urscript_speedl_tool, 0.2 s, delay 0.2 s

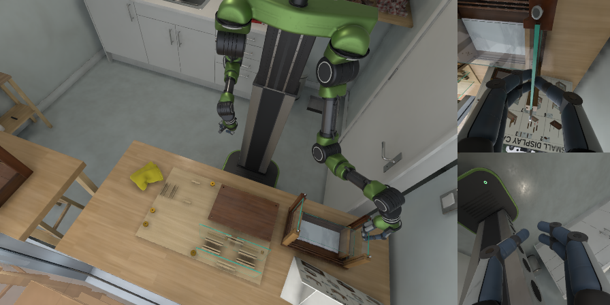R 51 1147 928, -18 90 39, -73 -39 57, 13, tips 0 -16 146, 12 14 147, -12 15 146. L 655 1005 259, -19 96 -22, 92 10 -37, 0, tips 0 7 145, 12 -7 146, -12 -7 146. Base. Camera 2038, 5 83 55, 100 -6 0

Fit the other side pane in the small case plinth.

speedl(in_tool([0.000, 0.000, 0.000, 0.00, 0.00, 0.00]), a=5) # right
rq_move(228) # right
set_thumb([0.000, 0.000, 0.000]) # right
set_index([0.000, 0.000, 0.000]) # right
set_middle([0.000, 0.000, 0.000]) # right
speedl(in_tool([0.006, 0.000, 0.011, 0.00, 0.00, 0.00]), a=5) # left
rq_move(255) # left
set_thumb([0.000, 0.000, 0.000]) # left
set_index([0.000, 0.000, 0.000]) # left
set_middle([0.000, 0.000, 0.000]) # left
set_base([0.000, 0.000, 0.00])
